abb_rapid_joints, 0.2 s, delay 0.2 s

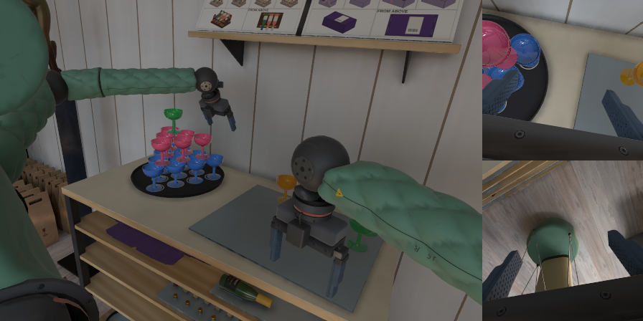R joints 95 59 -79 141 -76 98 -97, 483 -204 235, 0 0 -100, 0 -100 0, 110. L joints 114 61 -105 98 79 -73 49, 880 446 300, 49 9 -86, 17 -99 -1, 108. Torso joints 644. Base. Camera 81 -407 611, 68 63 -37, 69 -72 6
T_ROB_R: MoveAbsJ [95.5,59.4,-78.7,140.9,-76.1,97.9,-97.3], vmax, fine, tool0;
T_ROB_R: g_MoveTo 110.0;
T_ROB_L: MoveAbsJ [113.8,60.6,-105.1,98.5,79.4,-73.3,48.9], vmax, fine, tool0;
T_ROB_L: g_MoveTo 107.9;
Set_torso [643.5];
Set_base [0.0,0.0,0.0];

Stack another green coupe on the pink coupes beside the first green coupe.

T_ROB_R: MoveAbsJ [95.4,59.4,-78.7,140.9,-76.1,97.8,-97.2], vmax, fine, tool0;
T_ROB_L: MoveAbsJ [111.6,53.7,-105.4,100.7,77.0,-72.9,58.6], vmax, fine, tool0;
